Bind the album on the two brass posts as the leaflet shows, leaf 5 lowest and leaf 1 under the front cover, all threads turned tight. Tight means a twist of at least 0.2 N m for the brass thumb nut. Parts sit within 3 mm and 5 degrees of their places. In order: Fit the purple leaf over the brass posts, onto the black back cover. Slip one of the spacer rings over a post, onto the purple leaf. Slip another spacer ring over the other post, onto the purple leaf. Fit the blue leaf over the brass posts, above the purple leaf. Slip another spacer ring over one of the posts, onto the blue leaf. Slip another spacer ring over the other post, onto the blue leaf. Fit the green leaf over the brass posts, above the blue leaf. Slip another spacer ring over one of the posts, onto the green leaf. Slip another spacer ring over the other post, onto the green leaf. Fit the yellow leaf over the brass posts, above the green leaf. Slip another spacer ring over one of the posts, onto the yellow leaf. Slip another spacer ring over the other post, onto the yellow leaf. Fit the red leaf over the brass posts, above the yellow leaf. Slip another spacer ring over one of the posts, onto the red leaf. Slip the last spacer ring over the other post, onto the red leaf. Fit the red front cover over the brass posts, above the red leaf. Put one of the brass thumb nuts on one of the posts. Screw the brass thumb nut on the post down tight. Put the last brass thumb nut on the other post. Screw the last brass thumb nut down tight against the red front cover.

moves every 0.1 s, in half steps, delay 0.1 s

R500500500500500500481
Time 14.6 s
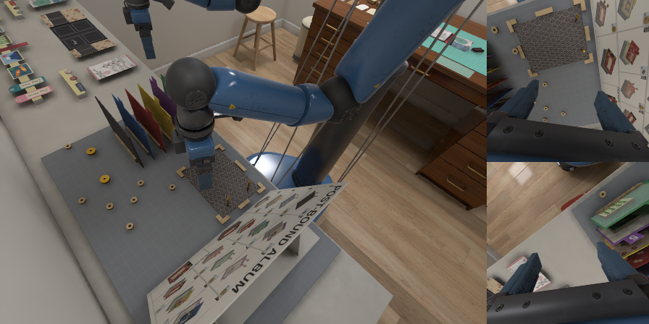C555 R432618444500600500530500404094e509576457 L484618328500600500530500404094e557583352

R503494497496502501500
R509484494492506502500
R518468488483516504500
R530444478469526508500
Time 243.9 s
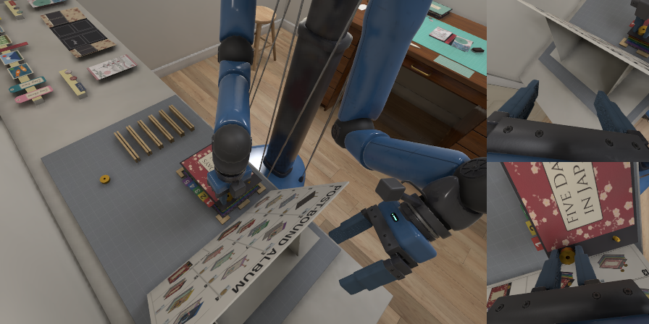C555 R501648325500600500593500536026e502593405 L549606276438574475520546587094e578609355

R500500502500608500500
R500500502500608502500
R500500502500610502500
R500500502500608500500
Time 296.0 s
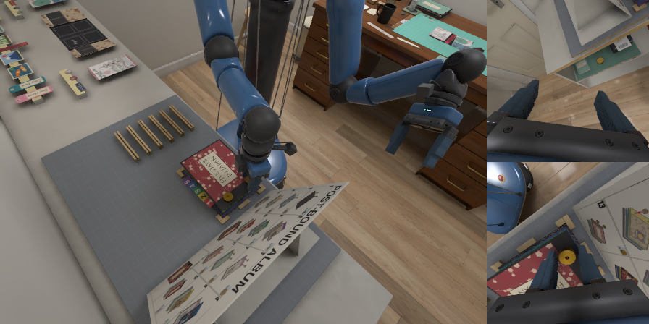C555 R516648338500600500543500410036e492599414 L610612337465571439478557579094e596626419

R498500500500392500500
R500500502500392500500
R500498502500392502500
R500498500500392502500
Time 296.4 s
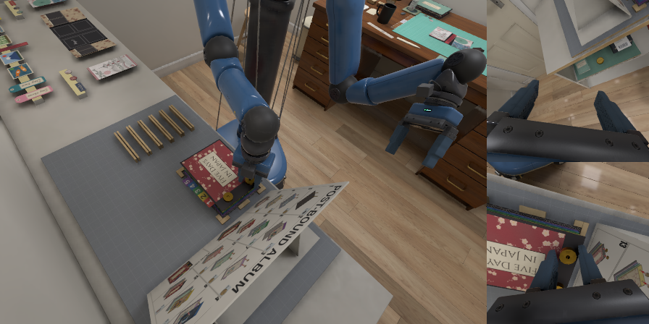C555 R516648338500600500598500481036e492599414 L610612337465571439478557579094e596626419

R500498500500392500500
R500500500500392500500
R500500500500390500500
R500498500500392500500
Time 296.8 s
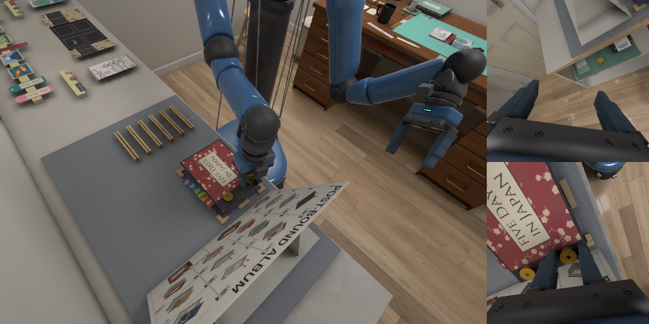C555 R516648338500600500586500552036e492599414 L610612337465571439478557579094e596626419

R500498500500392500500
R500498502500392500500
R500500502500392502500
R500500500500392502500
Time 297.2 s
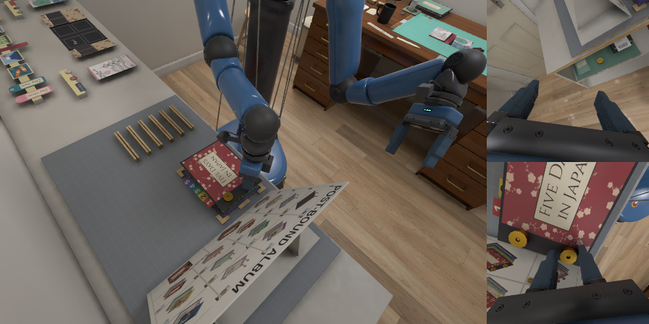C555 R516648338500600500509500600036e492599414 L610612337465571439478557579094e596626419

R500498500500392500500
R498498500500392500500
R498498500500392500500
R500498500500392500500
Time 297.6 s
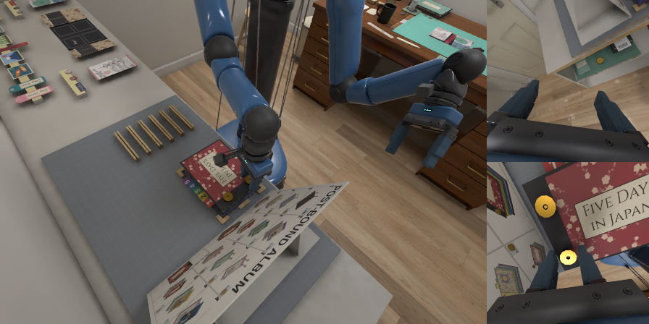C555 R516648338500600500440500580036e492599414 L610612337465571439478557579094e596626419

R500500500500392500500
R500500500500392500500
R500498502500398500500
R500498502500438500500
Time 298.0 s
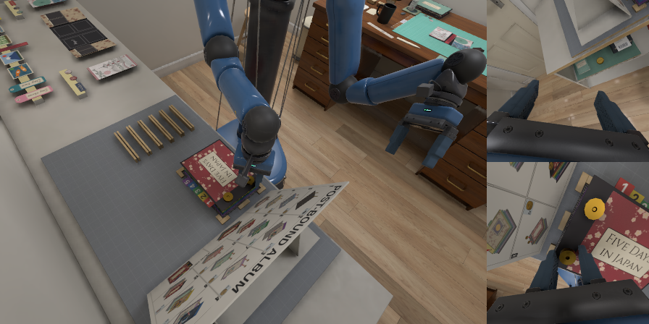C555 R516648338500600500401500511036e492599414 L610612337465571439478557579094e596626419

R500500500500480500500
hold
R500500500500500500479
hold
hold
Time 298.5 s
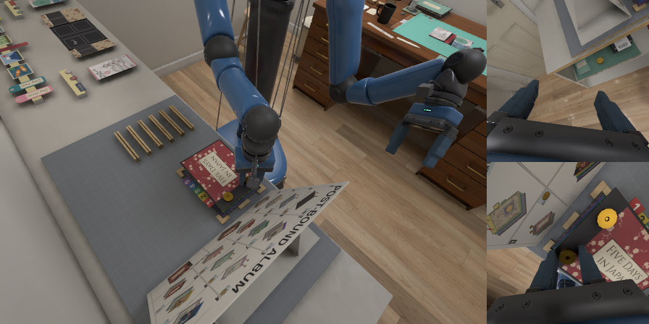C555 R516648338500600500400500492036e492599414 L610612337465571439478557579094e596626419

hold
hold
hold
hold
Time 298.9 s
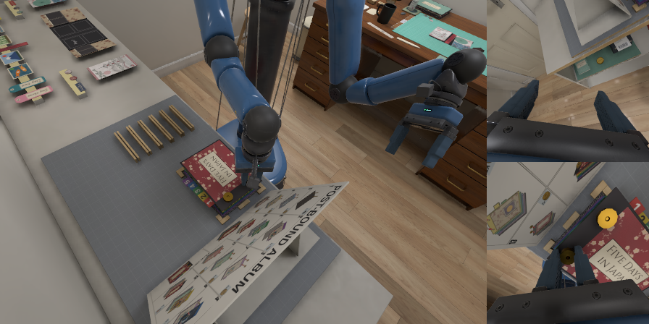C555 R516648338500600500400500492024e492599414 L610612337465571439478557579094e596626419

hold
R498498500500546500500
R498498500500592500500
R500498500500606500500
R500498500500608500500
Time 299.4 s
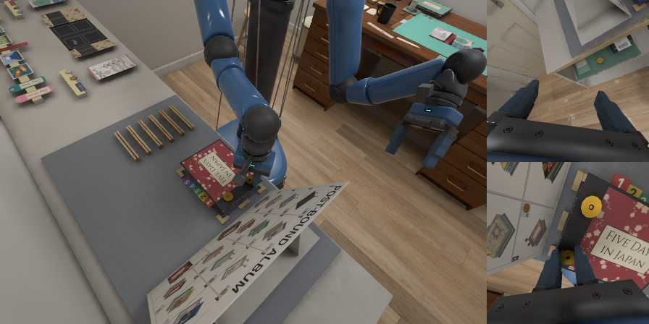C555 R516648338500600500407500536024e492599414 L610613337465571439478557579094e596626419

R500498500500608500500
R500500500500608500500
R500500500500608500500
R500500500500608500500
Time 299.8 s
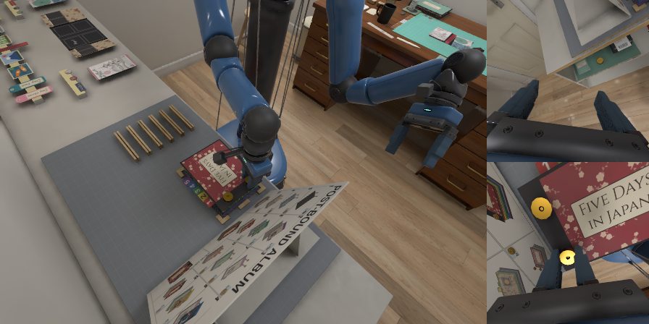C555 R516648338500600500464499593024e492599414 L610612337465571439478557579094e596626419

R500500500500608500500
R500500500498608500500
R500500498498610500500
R500500498500610500500
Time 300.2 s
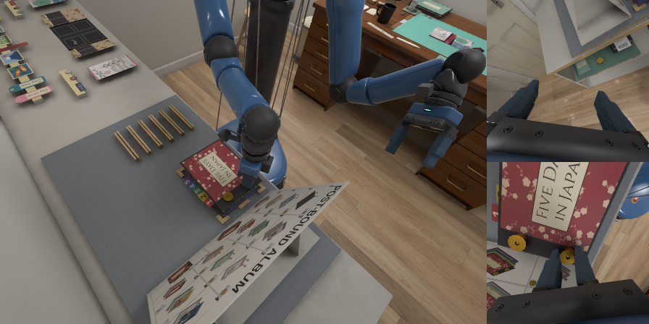C555 R516648338500600500545500589024e492599414 L610612337465571439478557579094e596626419

R500500498500608500500
R500500498500608500500
R500500498500608500500
R500500498500608500500
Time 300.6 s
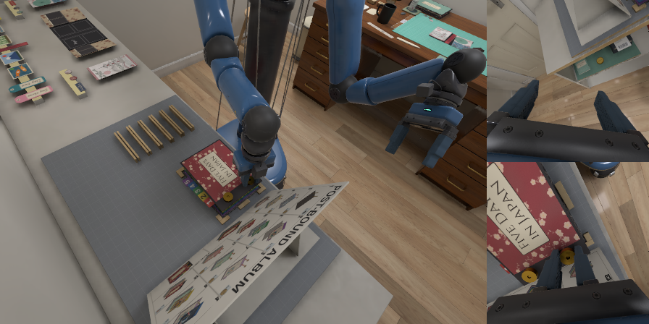C555 R516648338500600500596500526024e492599414 L610612337465571439478557579094e596626419

R500500498498608500500
R500500498498608500500
R499500496500608500500
R497500497500608500500
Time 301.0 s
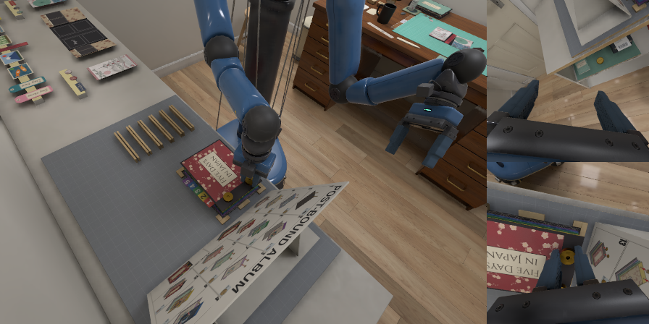C555 R516648338500600500579500438024e492599414 L610612337465571439478557579094e596626419

R498500499500608500500
R498500499500608500500
R498500499500610500500
R498500499500610502500
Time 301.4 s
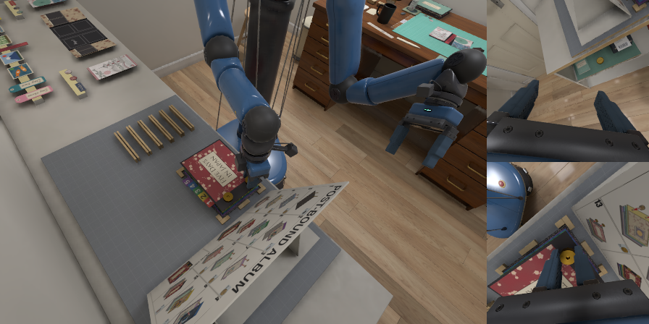C555 R516648338500600500517500402024e492599414 L610613337465571439478557579094e596626419

R498500499500608502500
R498500499500608500500
R498500499500608500500
R498500500500600500512
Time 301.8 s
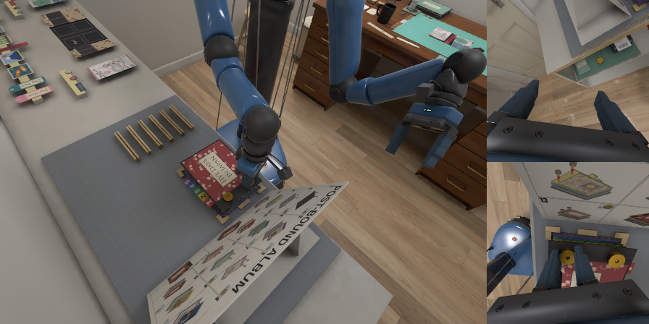C555 R516648338500600500439500421024e492599414 L610612337465571439478557579094e596626419

R498500500500562500500
R498500500500522502500
hold
R500498500500492500500
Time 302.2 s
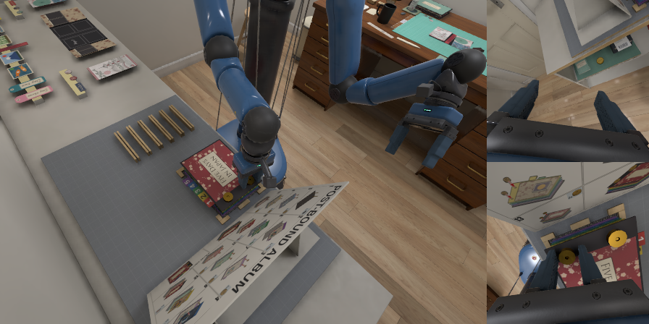C555 R516648338500600500413500450036e492599414 L610612337465571439478557579094e596626419

R500498500500452500500
R500500500500412500500
R500500502500396500500
R500500502500392500500
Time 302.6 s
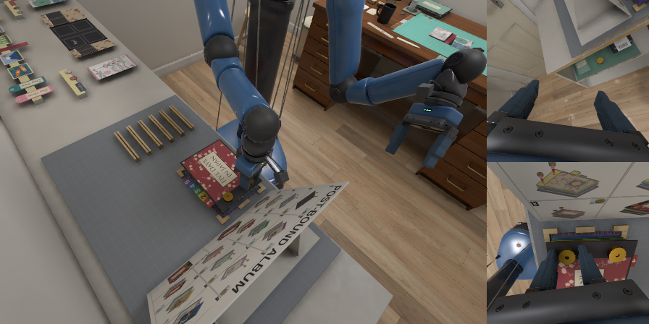C555 R516648338499600500444500417036e492599413 L610612337465571439478557579094e596626419

R500500500500392500500
R500500500500392500500
R500498500500392500500
R500498500502392500500
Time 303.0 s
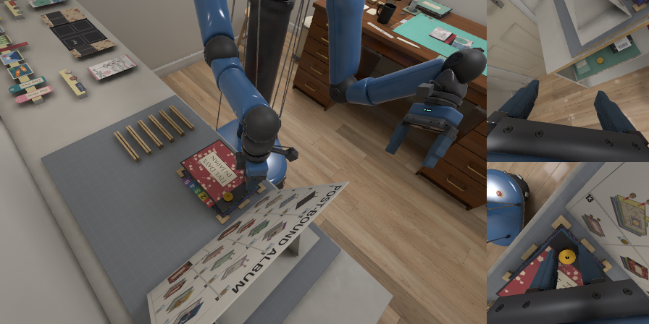C555 R516648338500600500524500403036e492599414 L610612337465571439478557579094e596626419

R500500500502392500500
R498500500500392500500
R499500502500392500500
R500498502500392500500
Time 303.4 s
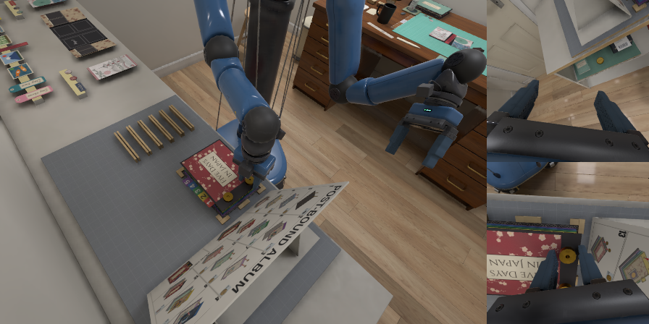C555 R516648338500600500588500453036e492599414 L610613337465571439478557579094e596626419

R500498500500392500500
R500500500500392500500
R500500500500392500500
R500500500500392500500
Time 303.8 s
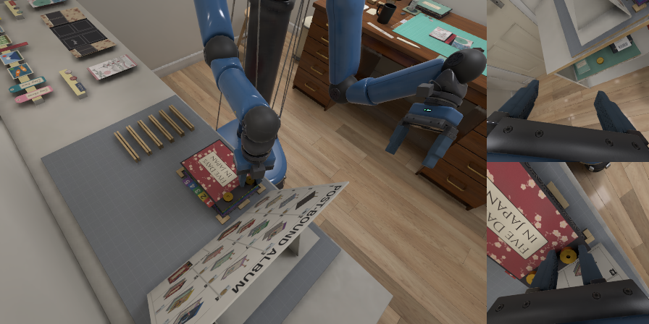C555 R516648338500600500594500533036e492599414 L610612337465571439478557579094e596626419

R500500500500392500500
R500500500500392500500
R500498500500392500500
R500498502500392500500
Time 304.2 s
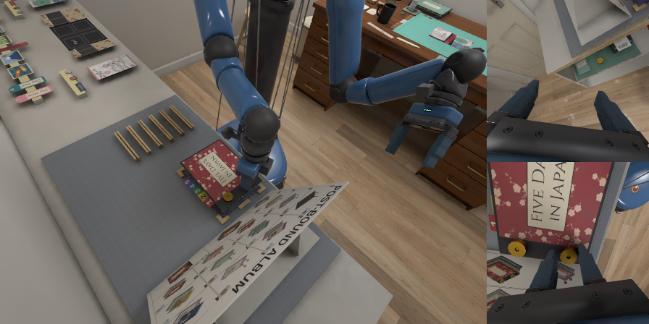C555 R516648338500600500539500592036e492599414 L610612337465571439478557579094e596626419

R500500502500390500500
R500500500500392500500
R500498500500392500500
R500498500500392500500
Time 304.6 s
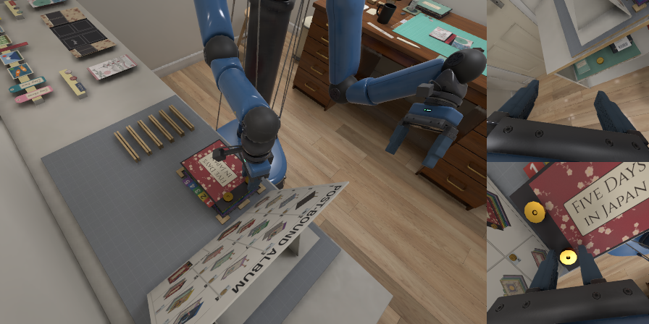C555 R516648338500600500458500591036e492599414 L610612337465571439478557579094e596626419

R500500500500392500500
R500500500498392500500
R500498500498392500500
R498500500500398500500
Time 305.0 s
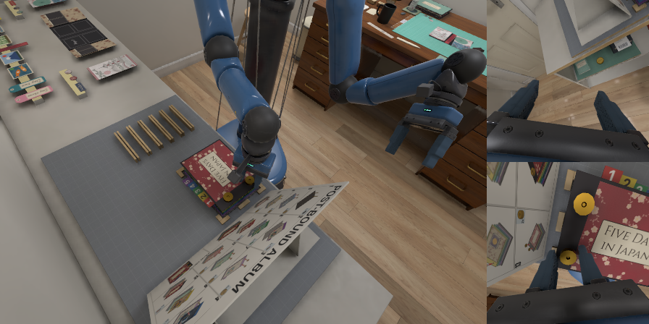C555 R516648338500600500404500530036e492599414 L610613337465571439478557579094e596626419

R499500502500438500500
R500500500500480500500
hold
R500498500500500500479
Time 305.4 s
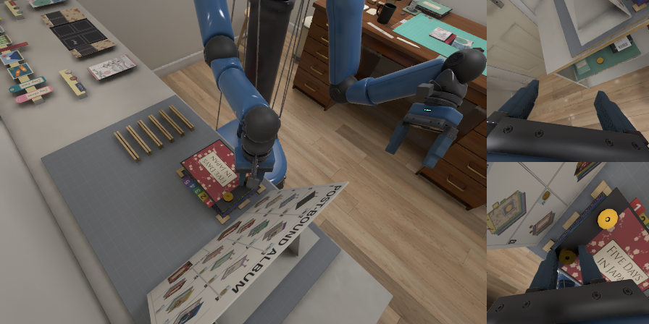C555 R516648338500600500400500491036e492599414 L610612337465571439478557579094e596626419

hold
hold
hold
hold
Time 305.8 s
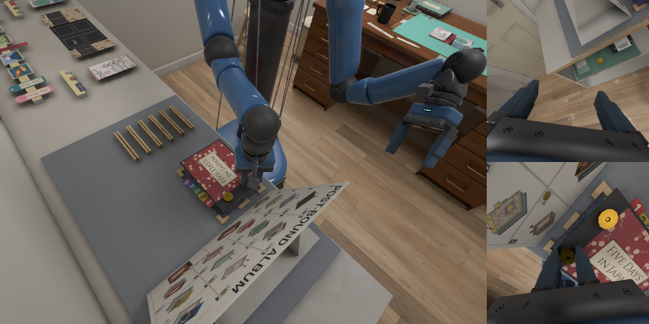C555 R516648338500600500400500491026e492599414 L610612337465571439478557579094e596626419

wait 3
R498500500500546500500
R498500500500594500500
R500500500500608500500
R500500500500608500500
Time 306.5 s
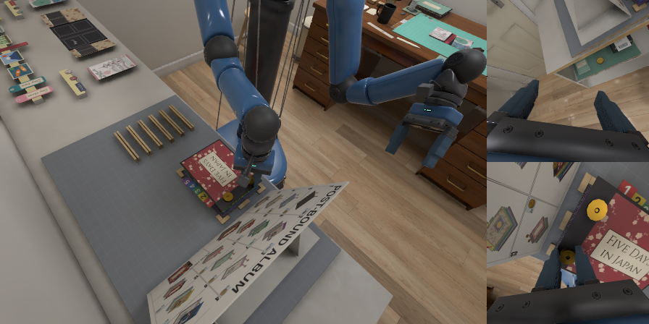C555 R516648338500600500404500527026e492599414 L610612337465571439478557579094e596626419

R500500500500608500500
R500500500500608500500
R500500500500608500500
R500500500500608500500
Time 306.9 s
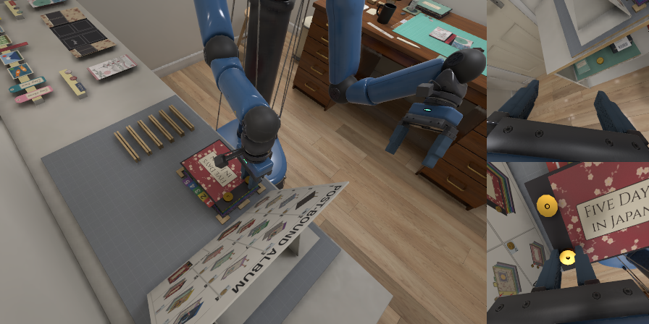C555 R516648338500600500455500589026e492599414 L610612337465571439478557579094e596626419

R502500500500608500500
R502500500500608500500
R501500498500608500500
R501500498500608500500
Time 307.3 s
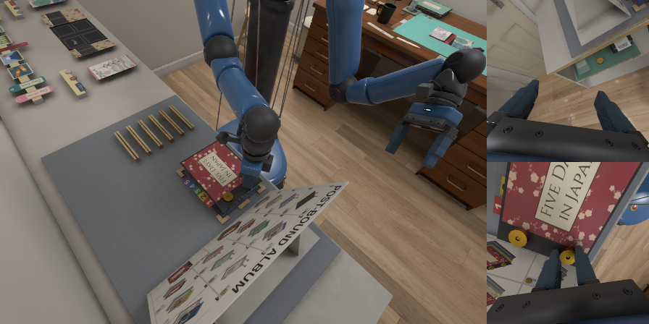C555 R516648338500600500536500593026e492599414 L610612337465571439478557579094e596626419

R501500498498610500500
R500500498498610500500
R500500498498608500500
R500500498498608500500
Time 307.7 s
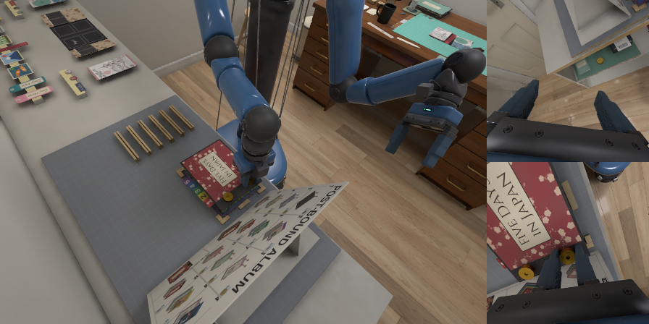C555 R516648338500600501593500536026e492599414 L610612337465571439478557579094e596626419

R499500496498608500500
R499500496498608500500
R499502496498610500500
R499502496500610500500
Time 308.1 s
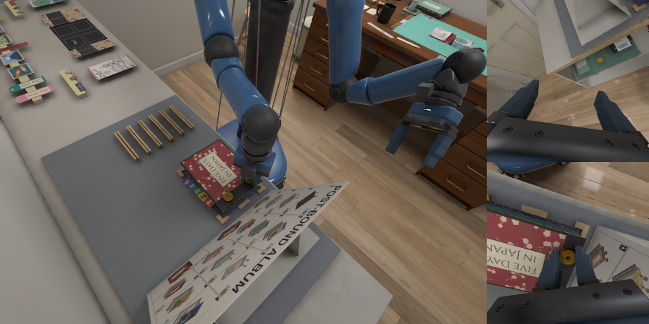C555 R516648338500600500584500446026e492599414 L610612337465571439478557579094e596626419

R497502497500608500500
R498502499498608500500
R498502499498608500500
R498502499500608500500
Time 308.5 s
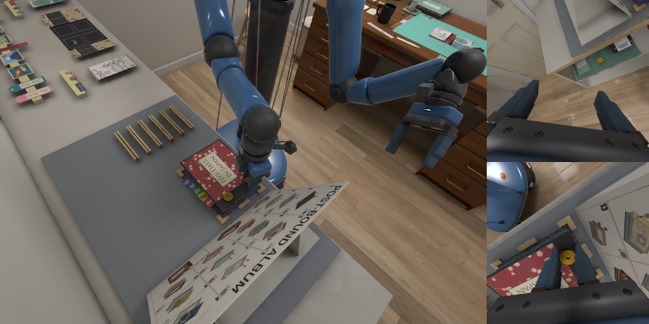C555 R516648338500600500527500404026e492599414 L610612337465571439478557579094e596626419

R498502499500608500500
R498502499500610500500
R498502499500610500500
R498502500500600502510
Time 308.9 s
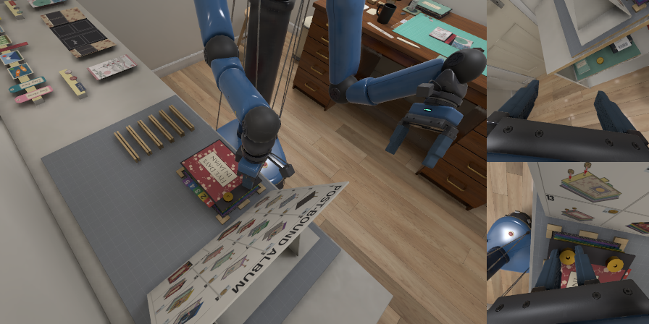C555 R516648338500600500447500415026e492599414 L610612337465571439478557579094e596626419

R498502500500562502500
R498502500500522500500
hold
hold
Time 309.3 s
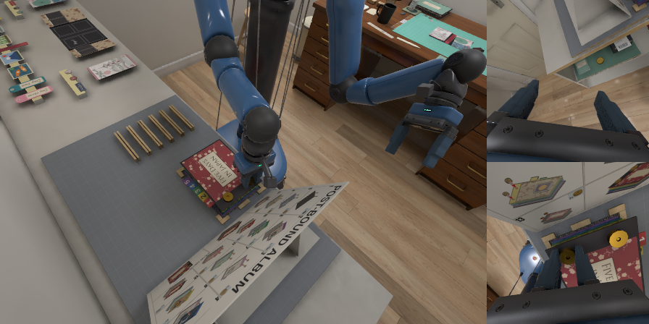C555 R516648338500600500413500451034e492599414 L610612337465571439478557579094e596626419

hold
R500498500500492500500
R500498500500452500500
R500498500500412500500
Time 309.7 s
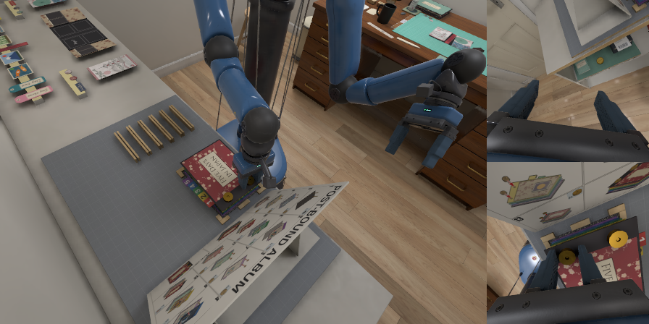C555 R516649338500600500414500449036e492599414 L610612337465571439478557579094e596626419

R500498500500396500500
R500500502500392500500
R500500502500392500500
R500500500500392500500
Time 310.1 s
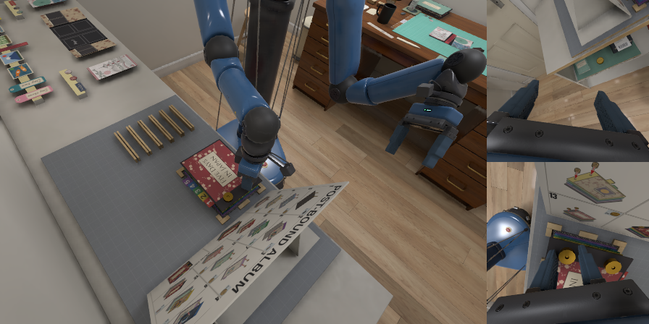C555 R516648338500600500472500404036e492599414 L610612337465571439478557579094e596626419

R500498500500392500500
R500498500500392500500
R500500500500392500500
R500500500500392500500
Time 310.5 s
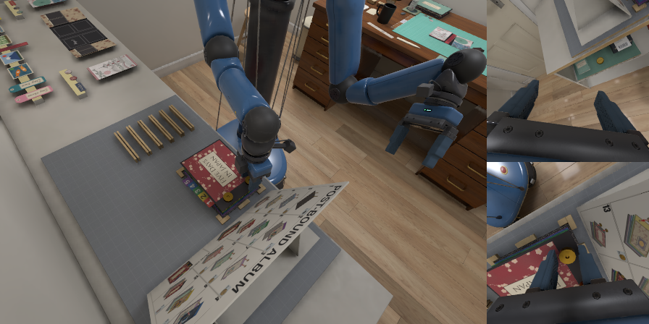C555 R516648338500600500552500415036e492599414 L610612337465571439478557579094e596626419

R498500500500392500500
R499500502500392500500
R500500502500392500500
R500500500500392500500
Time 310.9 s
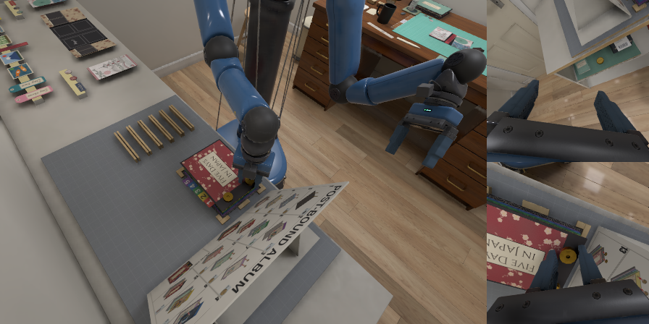C555 R516648338500600500598500481036e492599414 L610612337465571439478557579094e596626419

R500500500500390500500
R500498500500392502500
R500498500500392502500
R500500500500392500500
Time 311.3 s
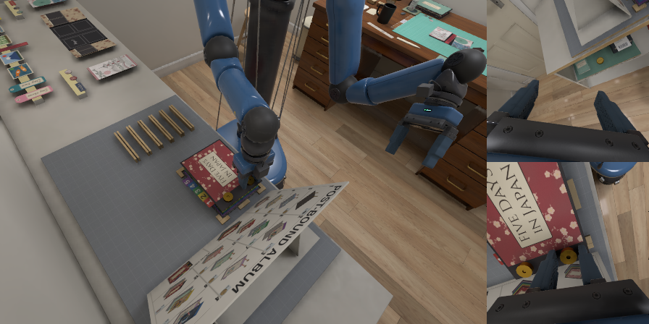C555 R516649338500600500580500560036e492599414 L610612337465571439478557579094e596626419

R500500500500392500500
R500498500500392500500
R500498500500392500500
R500500500500392500500
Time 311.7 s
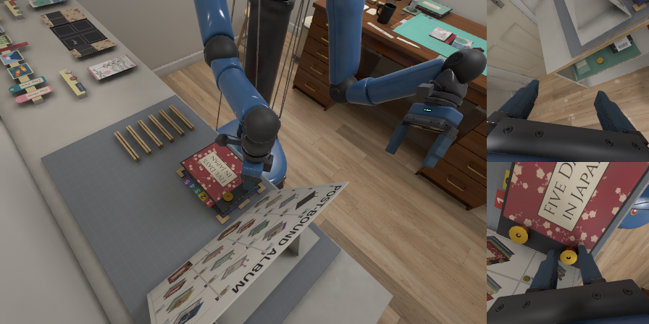C555 R516648338500600500509500600036e492599414 L610612337465571439478557579094e596626419

R500500502500392500500
R500498502500392500500
R500500500500392500500
R500500500500392500500
